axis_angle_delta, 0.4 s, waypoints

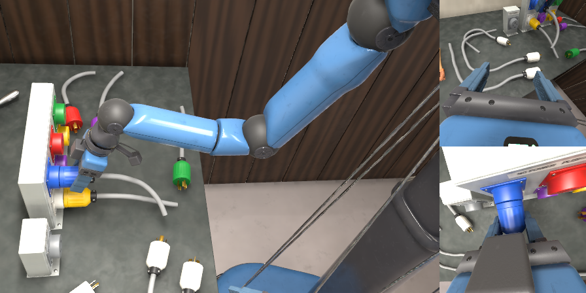R 600 -356 957, 41 -3 -91, -21 -98 -7, 49. L 387 54 990, 61 -62 -50, -74 -67 -7, 94. Base. Camera 635 278 1909, -33 -53 -78, -93 34 16

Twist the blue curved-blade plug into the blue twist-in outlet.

right position: -0.1 0.0 0.0; rotation: 0.98 -0.21 0.00 12.1; gripper: 3.9
left position: 0.0 0.0 0.0
base: 0.0 0.0 0.0
